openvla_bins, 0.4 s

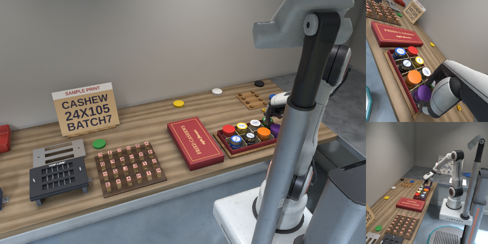R 413 17 1365, 0 79 61, -78 -38 50, 31, tips 21 29 176, 21 102 178, 9 62 98, -14 58 86, -30 56 78. Camera 914, 1 -79 -61

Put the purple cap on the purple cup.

127 126 127 128 128 128 68 128 121 129 128 135 129 128 128 128 128 128 128 128 128 128
